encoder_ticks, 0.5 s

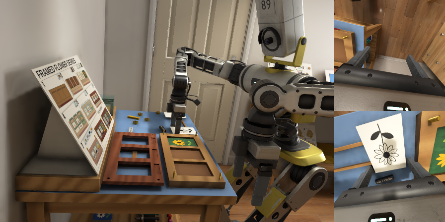R joints 107 52 -119 123 -89 72 -100, 359 -198 21, 0 0 -100, 20 98 0, 93. L joints 122 68 -121 104 -79 86 -162, 416 355 102, 0 0 -100, 25 97 0, 98. Torso joints 286. Base. Camera 783 739 403, -36 -89 -28, -93 34 10
3267,2640,699,3452,1034,2865,912,93,3433,2826,669,3233,1145,3026,202,98,286,0,0,2048

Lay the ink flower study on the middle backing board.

3281,2641,710,3457,1049,2881,912,78,3433,2826,669,3234,1145,3026,202,98,286,0,0,2048
